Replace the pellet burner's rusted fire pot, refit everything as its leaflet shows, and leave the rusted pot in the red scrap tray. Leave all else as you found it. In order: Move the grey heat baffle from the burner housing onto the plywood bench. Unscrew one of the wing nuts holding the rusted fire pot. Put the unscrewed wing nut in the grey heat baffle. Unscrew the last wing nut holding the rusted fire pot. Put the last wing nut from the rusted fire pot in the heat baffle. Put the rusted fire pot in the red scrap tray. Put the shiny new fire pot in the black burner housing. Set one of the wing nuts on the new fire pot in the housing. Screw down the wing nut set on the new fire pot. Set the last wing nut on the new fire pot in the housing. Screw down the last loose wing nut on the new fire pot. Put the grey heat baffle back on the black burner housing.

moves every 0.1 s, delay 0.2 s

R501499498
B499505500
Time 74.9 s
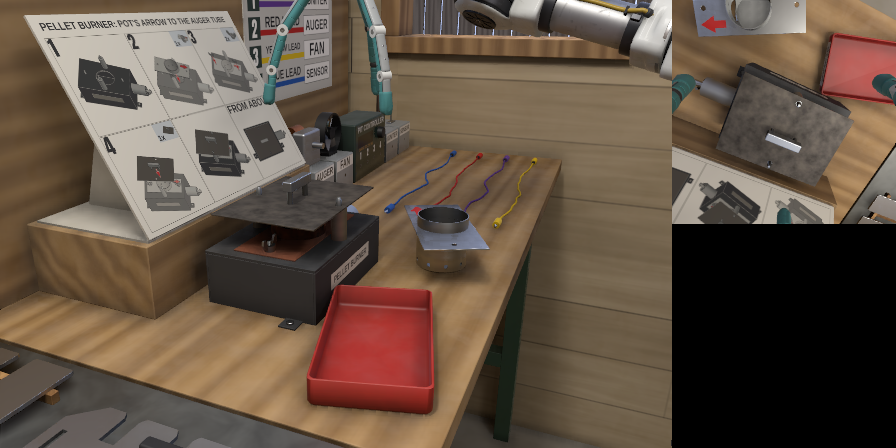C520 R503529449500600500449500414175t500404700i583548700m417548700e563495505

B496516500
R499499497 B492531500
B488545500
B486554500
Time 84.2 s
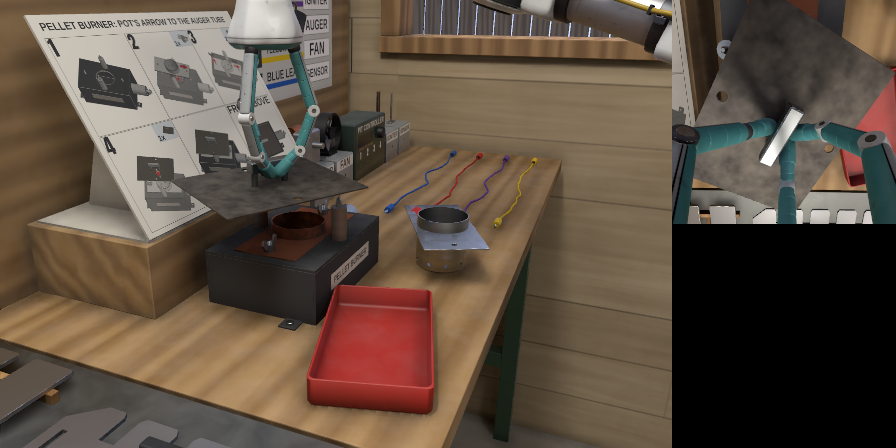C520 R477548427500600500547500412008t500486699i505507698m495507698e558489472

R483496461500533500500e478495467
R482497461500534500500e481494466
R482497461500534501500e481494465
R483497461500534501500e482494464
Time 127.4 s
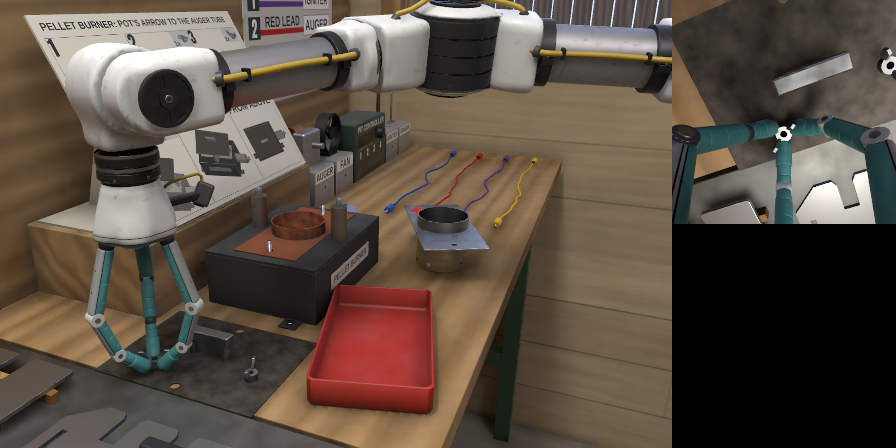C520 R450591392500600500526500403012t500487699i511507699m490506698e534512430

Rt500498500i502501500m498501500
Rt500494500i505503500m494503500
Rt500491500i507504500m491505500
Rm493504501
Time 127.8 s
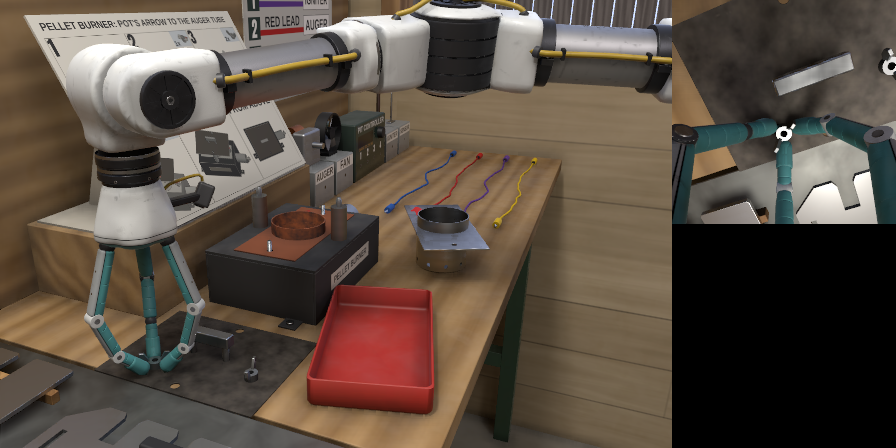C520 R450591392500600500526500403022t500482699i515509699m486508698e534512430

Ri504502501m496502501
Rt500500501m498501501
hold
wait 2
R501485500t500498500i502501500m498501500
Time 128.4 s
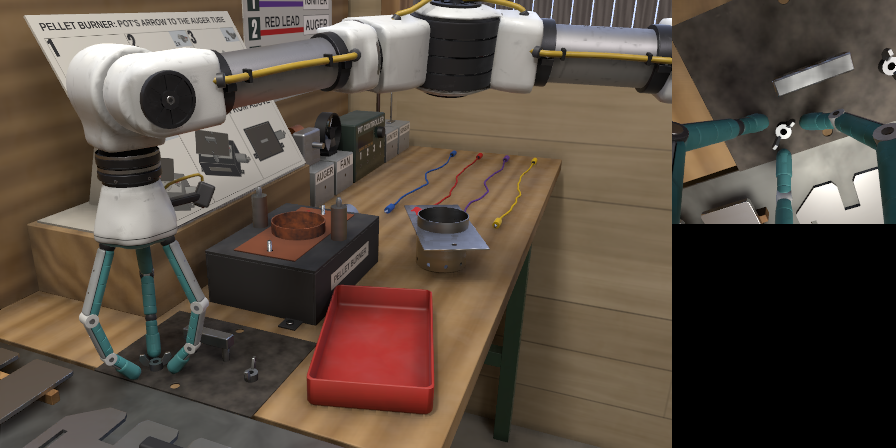C520 R450591392500600500526500403033t500477700i520512700m480511700e534512430

R503470502t500492500i506504500m493504500
R509459512500498500500t500487500i511506500m489507500
R518457524500495500500t500484500i514508500m486508500e511473533
R525462537500493500500t500483500i515508500m485508500
R530467545500492500500t500484500i514508500m486508500
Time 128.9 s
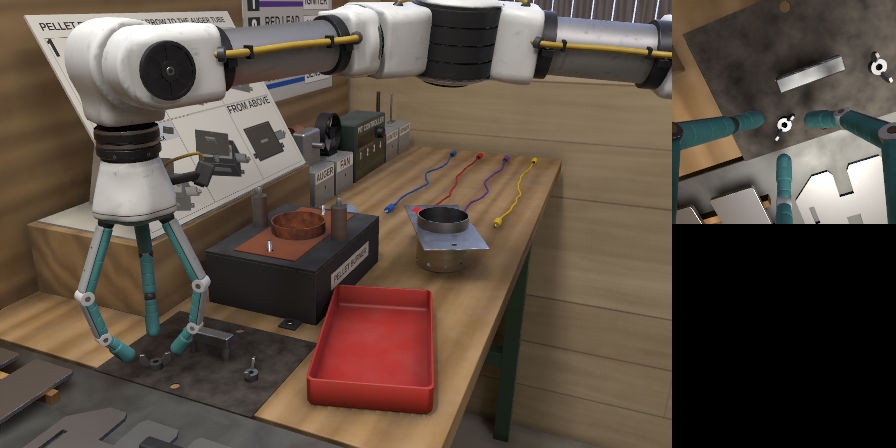C520 R452580396500600500528500404060t500463700i531518700m469518700e536506436

R533471548499492499500
R533473549500491499500e528485553
R533473548500491499500m498501500e528486548
R533473548500491499500e530487545
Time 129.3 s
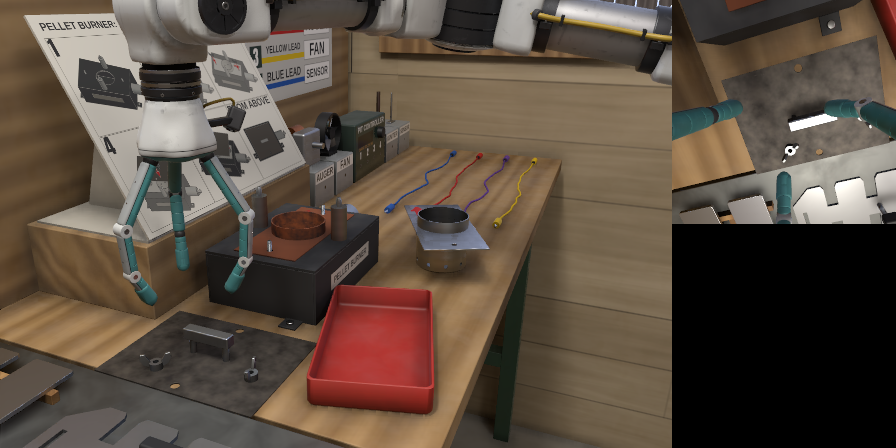C520 R461571410499600500536500407090t500448700i544525700m456526700e544499455

R532473547500492499500e531487541
R532474548500492499500
R532473548500491499500
R532475547500491499500
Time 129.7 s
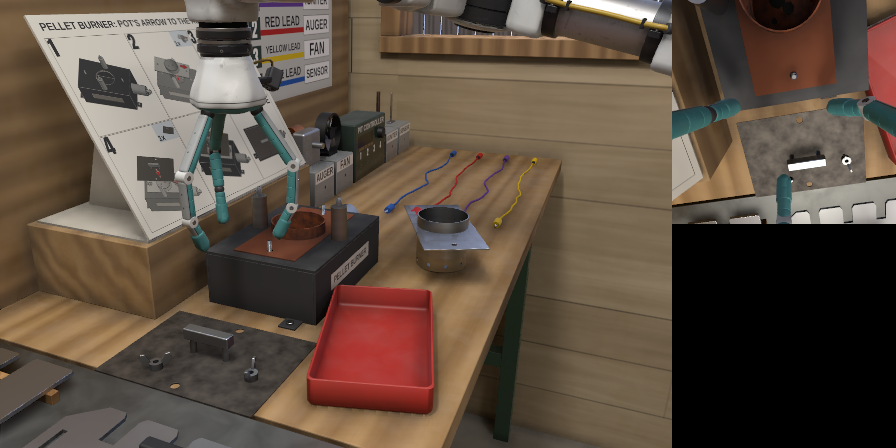C520 R473561429499600500546500411091t500448700i545526700m455526700e555494471

R532481547500491499500
R529490543500492500500e533500531
R521508530e522507522
R511523515e512512514
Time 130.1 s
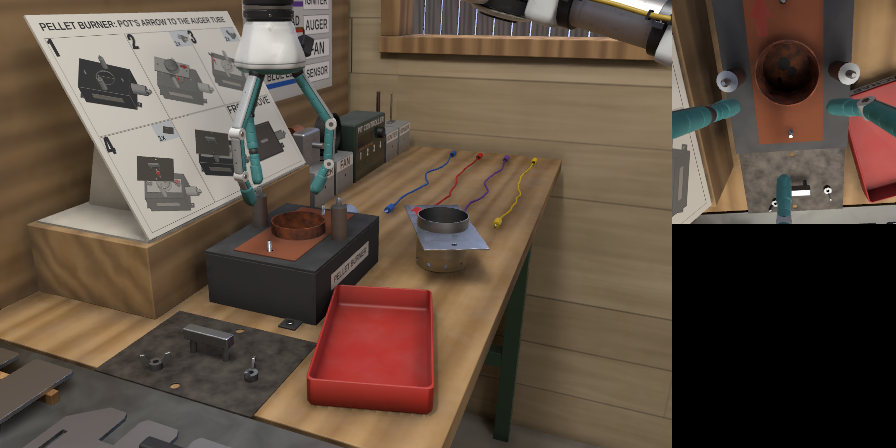C520 R483555443500600499555500416092t500448700i545526700m455526700e568493483

R504524503501499499500
hold
R500504498
hold
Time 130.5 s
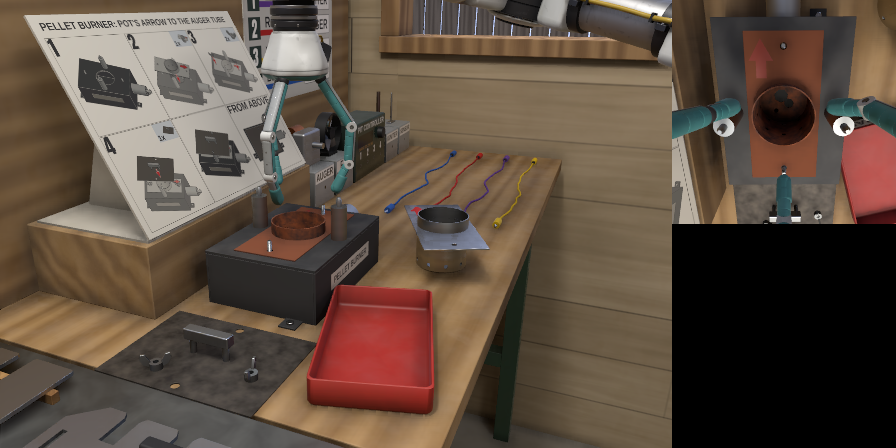C520 R487561449500600499557500418092t500448700i545526700m455526700e571495487

hold
R500508499
R500516499
R500521499
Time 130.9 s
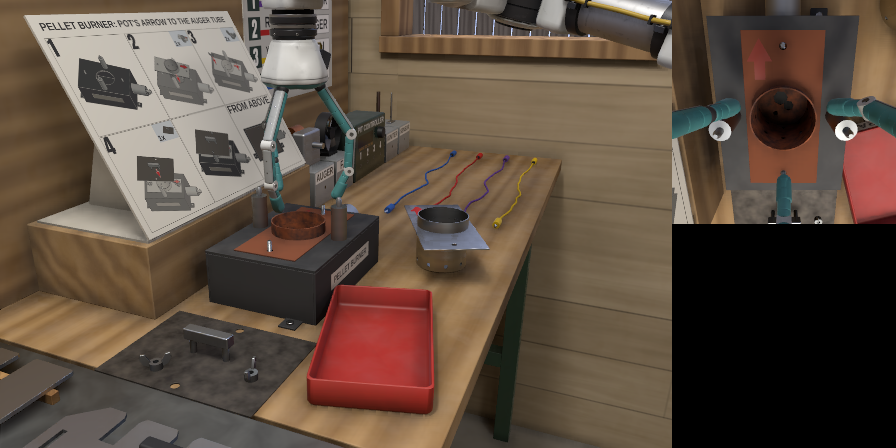C520 R487561449500600500557500418092t500448700i545526700m455526700e570496487

R500520499
R501517499
R501515498
R501510498
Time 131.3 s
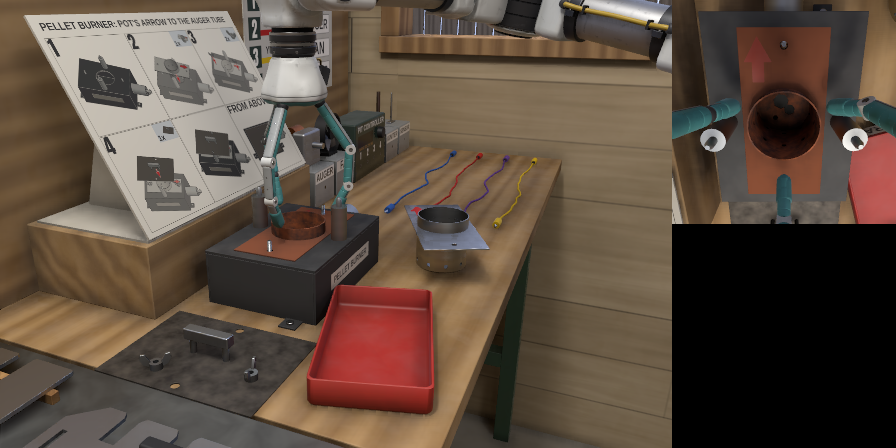C520 R487569449500600500557500418092t500448700i545526700m455526700e570500487

hold
hold
Rt500502500i498499500m502499500
Rt500508500i493496500m507496500
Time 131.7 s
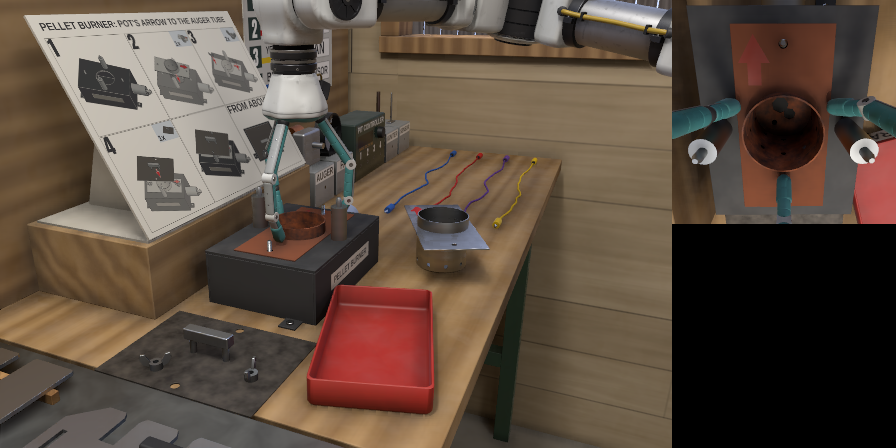C520 R487572449500600500557500418092t500448700i545526700m455526700e570501488

Rt500512500i490494500m510494500
Rt500505500i496498500m504498500
Rt500506499i492496499m508496499
Rt500513497i483490496m516491496
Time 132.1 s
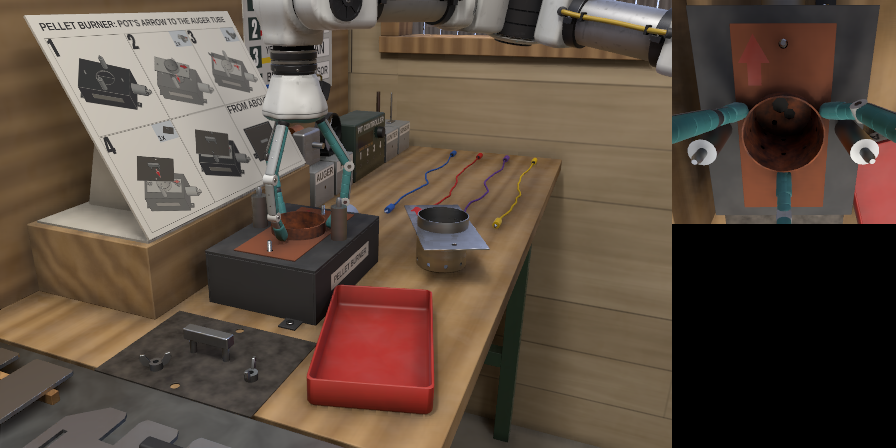C520 R487572449500600500557500418071t500458699i536521699m464521699e570501488

Rt500521495i474484493m526485493
Rt500521496i474484494m526485494
Ri475484494m525485494
Rm524484494
R501497499
R501493499
R500488499
R500484498e502490499
R500481498e500491498
R501475498e502487498
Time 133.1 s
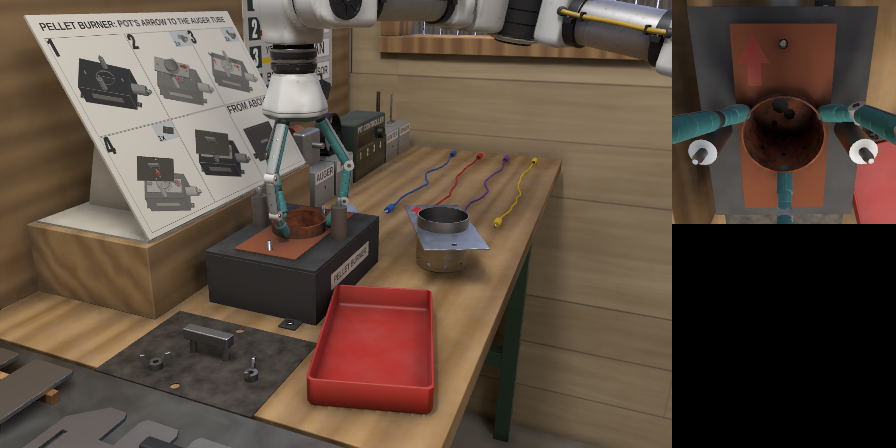C520 R487570449500600500557500418070t500458699i535521699m465521699e570500488

R501468499
R500461499
R501458498i476483494
R500456498
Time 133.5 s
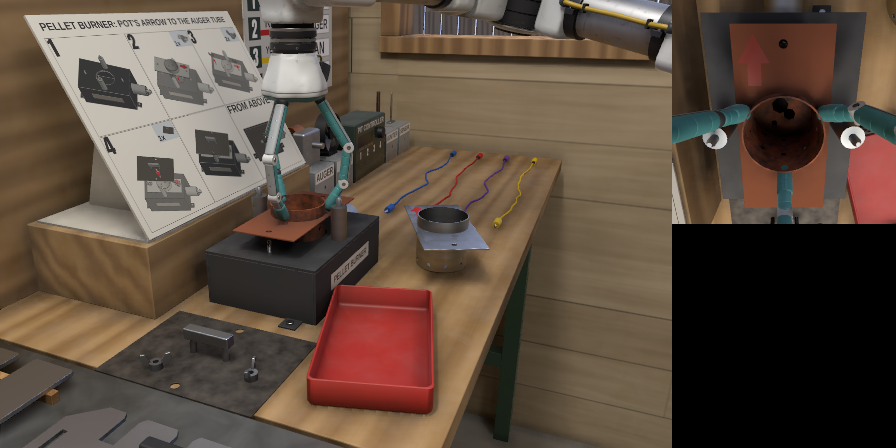C520 R487562449500600500557500418070t500458699i535521699m465521699e571495487

R501459498
R500470498
Rm523483494
hold
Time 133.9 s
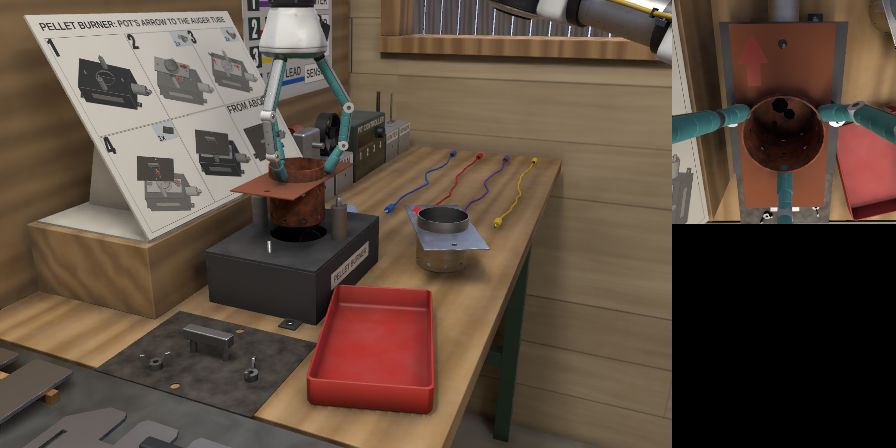C520 R487548449500600500557500418070t500458699i535521699m465521699e570490485

R501497499
hold
hold
hold
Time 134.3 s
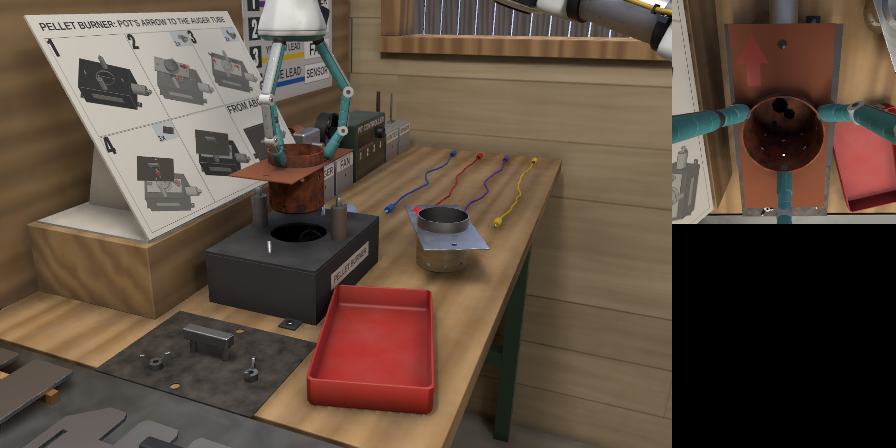C520 R487547449500600500557500418070t500458699i535521699m465521699e570489484

R502481495e501489496
R505467490500498500500
R512463474500496500500
R521474459500493500500
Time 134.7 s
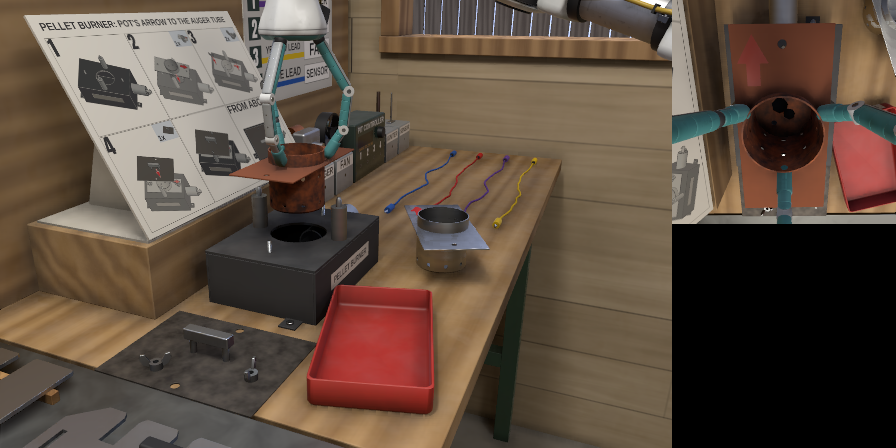C520 R487545449500600500557500418070t500458699i535521699m465521699e571486483

R526494448500491500500e500494497
R528508444500491500500e499498498
R529517442500490500500i477483494m523482494e496501497
R529520442500490500500e493502495
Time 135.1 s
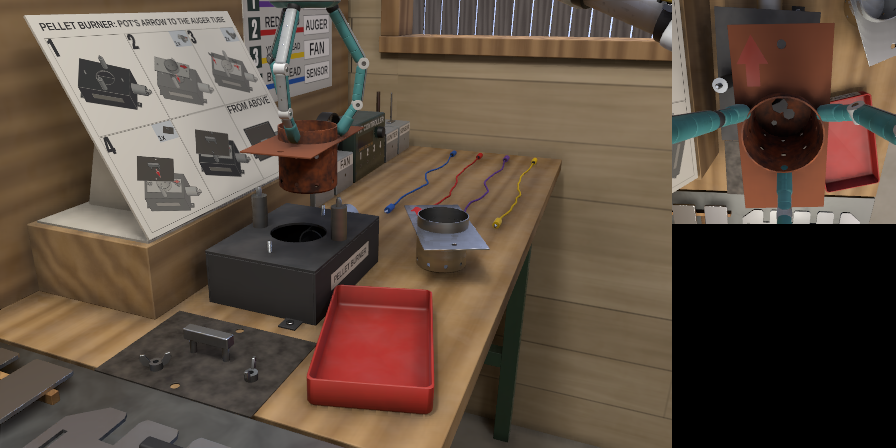C520 R495538434500600500565500424070t500458699i535520699m465521699e571483482

R530520442500490500500e491504494
R530522443499491499500e489504492
R528527446499491499500
R524533452500492499500
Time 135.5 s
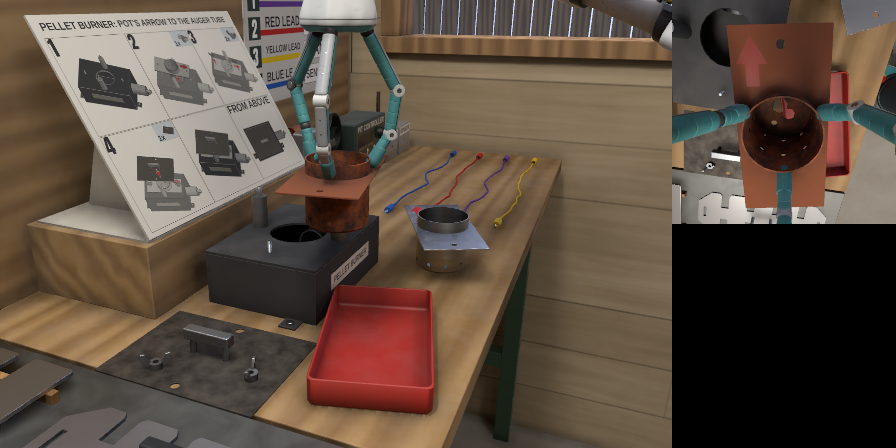C520 R504546414499600500573501432070t500458699i535520699m465521699e568483479

R518539464500494500500
R512540478
R506529489499498500500
Rm522481494
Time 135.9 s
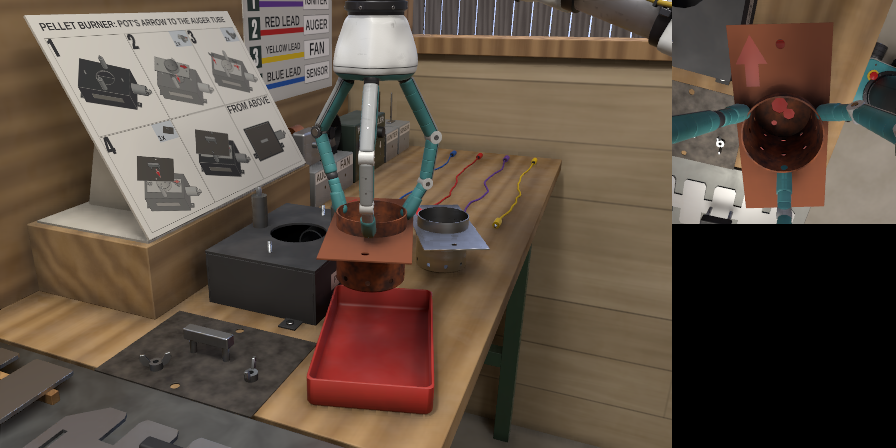C520 R511557402500600501578500438070t500458699i535520699m465521699e562488476

R501502498
hold
hold
hold
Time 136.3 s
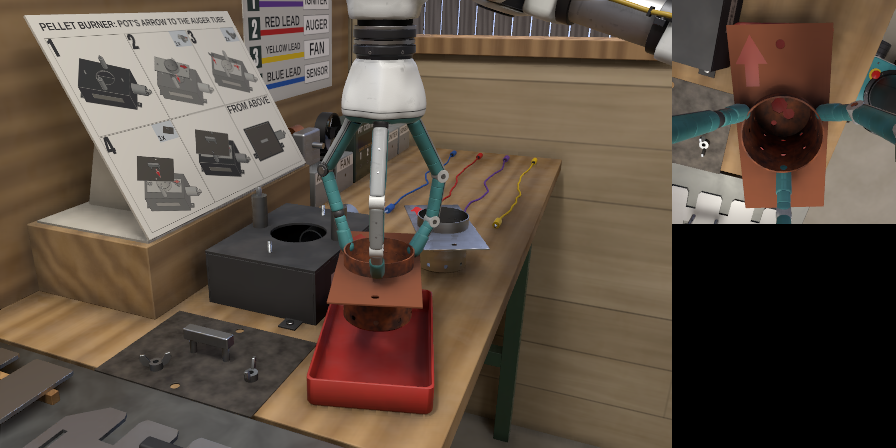C520 R511563400500600500579500439070t500458699i535520699m464520699e562490477

R500509498e500503502
R501520498
R501525498
R501521499
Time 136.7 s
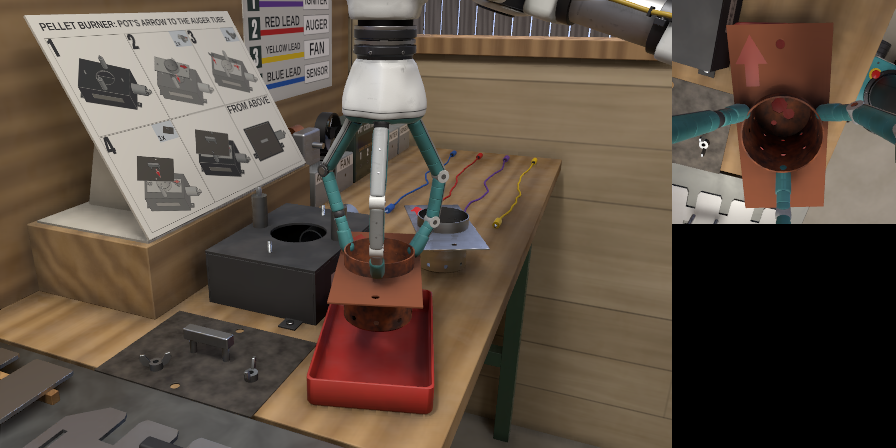C520 R511565400500600500579500439070t500458699i535520699m464520699e561491477

R500514499
R501511499
hold
R500502499
